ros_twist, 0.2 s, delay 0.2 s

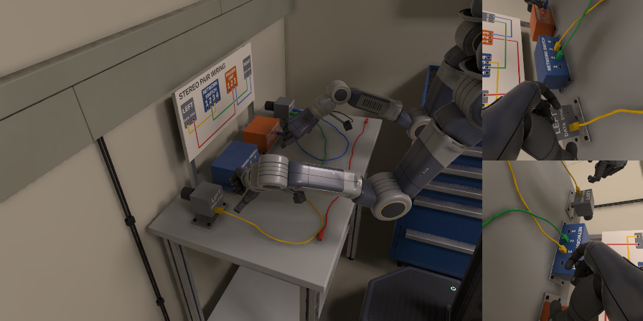R 576 -15 93, 56 -20 -80, 33 95 -1, 34, tips 16 13 111, 15 82 114, 7 43 74, -10 41 65, -21 39 59. L 599 339 103, 55 23 -80, -33 94 4, 36, tips 15 -11 116, 16 -79 111, 6 -43 74, -10 -40 66, -21 -39 60. Base. Camera 206 966 736, 42 -72 -56, -89 -45 -9

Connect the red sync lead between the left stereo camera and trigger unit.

right_twist: {linear: {x: -0.128, y: -0.263, z: -0.007}, angular: {x: -0.14, y: -0.12, z: -0.76}}
right_gripper: {position: 0.018}
right_thumb: {thumb_x: 0.001, thumb_y: -0.006, thumb_z: 0.001}
right_index: {index_x: 0.002, index_y: -0.007, index_z: 0.000}
right_middle: {middle_x: 0.000, middle_y: 0.000, middle_z: 0.000}
right_ring: {ring_x: 0.000, ring_y: 0.000, ring_z: 0.000}
right_little: {little_x: 0.000, little_y: 0.000, little_z: 0.000}
left_twist: {linear: {x: -0.085, y: -0.021, z: -0.012}, angular: {x: 0.15, y: -0.16, z: 1.06}}
left_gripper: {position: 0.016}
left_thumb: {thumb_x: 0.000, thumb_y: -0.011, thumb_z: -0.001}
left_index: {index_x: 0.000, index_y: 0.000, index_z: 0.000}
left_middle: {middle_x: 0.000, middle_y: 0.000, middle_z: 0.000}
left_ring: {ring_x: 0.000, ring_y: 0.000, ring_z: 0.000}
left_little: {little_x: 0.000, little_y: 0.000, little_z: 0.000}
cmd_vel: {linear: {x: 0.000, y: 0.000}, angular: {z: 0.00}}
